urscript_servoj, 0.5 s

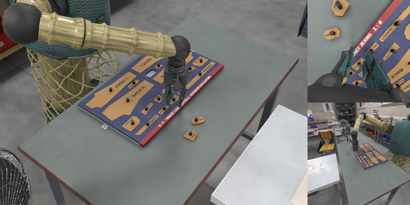R joints 125 40 49 105 -68 -69 123, 732 -207 56, 0 0 -100, -95 -31 0, 32. Torso joints 493. Base. Camera 1214 -1047 996, -40 58 -71, 83 56 -1
servoj([2.1827, 0.7056, 0.8534, 1.8387, -1.1799, -1.1987, 2.1420])
rq_move(183)
set_torso([0.493])
set_base([0.000, 0.000, 0.0000])

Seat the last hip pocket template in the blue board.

servoj([2.0843, 0.7221, 0.9499, 1.6983, -1.2148, -1.2808, 1.2390])
set_torso([0.492])
set_base([0.000, 0.000, -0.0003])
